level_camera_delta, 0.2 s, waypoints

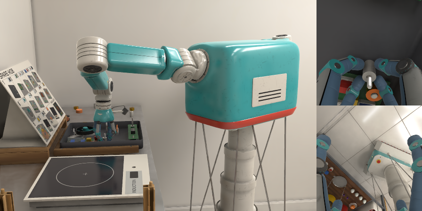R 351 369 1828, 0 100 -1, 24 -1 -97, 126, tips 0 -73 123, 72 0 123, 0 72 123, -72 0 123. L -217 461 1326, -1 100 0, 91 1 -42, 24, tips 0 19 123, 19 0 123, 0 -18 123, -18 0 123. Base. Camera 1296, 0 24 97, 100 0 0

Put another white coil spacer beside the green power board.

L500499499500500500504t500501500i501500500m500498500r498500500 B500500500
